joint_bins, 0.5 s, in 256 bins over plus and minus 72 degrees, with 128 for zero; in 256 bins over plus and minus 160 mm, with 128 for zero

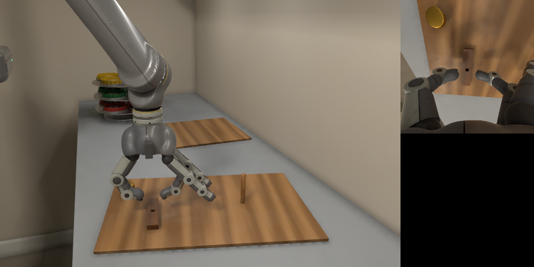R joints 63 58 18 89 -36 44 -29, 442 -461 49, 0 1 -100, 96 -27 0, 34, tips 0 -30 158, 30 125 157, 0 28 160, -30 124 158. Torso joints 916. Base. Camera 277 -1125 434, 37 87 -33, 92 -39 -1

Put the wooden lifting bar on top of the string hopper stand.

128 130 127 124 128 130 127 57 128 128 128 128 128 128 128 128 128 128 128 128 128 128 128 128
